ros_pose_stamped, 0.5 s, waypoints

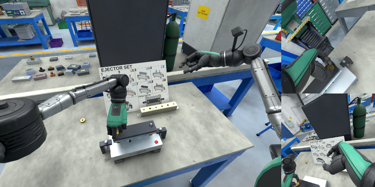R 516 -329 365, 6 84 -54, 100 -8 0, 16, tips 15 25 124, 15 68 125, 6 44 74, -10 40 66, -22 39 60. L 427 -1 151, 0 1 -100, 95 -31 -1, 14, tips 16 -30 122, 23 -55 122, 6 -63 125, -11 -43 56, -22 -42 51. Base. Head -15 39. Camera 92 -21 637, 74 -20 -65, -26 -97 1
right_pose: {position: {x: 0.5161, y: -0.3286, z: 0.3650}, orientation: {x: -0.645, y: -0.597, z: -0.350, w: 0.325}}
right_gripper: {position: 0.0156}
right_thumb: {thumb_x: 0.0148, thumb_y: 0.0254, thumb_z: 0.1240}
right_index: {index_x: 0.0151, index_y: 0.0682, index_z: 0.1251}
right_middle: {middle_x: 0.0064, middle_y: 0.0439, middle_z: 0.0740}
right_ring: {ring_x: -0.0097, ring_y: 0.0399, ring_z: 0.0658}
right_little: {little_x: -0.0216, little_y: 0.0388, little_z: 0.0596}
left_pose: {position: {x: 0.4273, y: -0.0013, z: 0.1513}, orientation: {x: -0.808, y: -0.589, z: -0.002, w: 0.005}}
left_gripper: {position: 0.0137}
left_thumb: {thumb_x: 0.0164, thumb_y: -0.0304, thumb_z: 0.1221}
left_index: {index_x: 0.0233, index_y: -0.0547, index_z: 0.1224}
left_middle: {middle_x: 0.0059, middle_y: -0.0634, middle_z: 0.1247}
left_ring: {ring_x: -0.0105, ring_y: -0.0431, ring_z: 0.0560}
left_little: {little_x: -0.0220, little_y: -0.0416, little_z: 0.0509}
base: {forward: 0.0000, left: 0.0000, turn_left: 0.000}
head: {pan: -0.261, tilt: 0.682}

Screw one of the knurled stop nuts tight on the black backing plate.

right_pose: {position: {x: 0.5172, y: -0.3294, z: 0.3644}, orientation: {x: -0.645, y: -0.596, z: -0.349, w: 0.325}}
right_gripper: {position: 0.0154}
right_thumb: {thumb_x: 0.0147, thumb_y: 0.0255, thumb_z: 0.1240}
right_index: {index_x: 0.0145, index_y: 0.0686, index_z: 0.1248}
right_middle: {middle_x: 0.0063, middle_y: 0.0440, middle_z: 0.0743}
right_ring: {ring_x: -0.0098, ring_y: 0.0402, ring_z: 0.0654}
right_little: {little_x: -0.0212, little_y: 0.0393, little_z: 0.0592}
left_pose: {position: {x: 0.4272, y: -0.0064, z: 0.1473}, orientation: {x: -0.605, y: -0.797, z: 0.000, w: 0.003}}
left_gripper: {position: 0.0448}
left_thumb: {thumb_x: 0.0144, thumb_y: -0.0155, thumb_z: 0.1242}
left_index: {index_x: 0.0236, index_y: -0.0737, index_z: 0.1254}
left_middle: {middle_x: 0.0060, middle_y: -0.0729, middle_z: 0.1249}
left_ring: {ring_x: -0.0099, ring_y: -0.0402, ring_z: 0.0618}
left_little: {little_x: -0.0212, little_y: -0.0396, little_z: 0.0559}
base: {forward: 0.0000, left: -0.0001, turn_left: 0.000}
head: {pan: -0.261, tilt: 0.680}
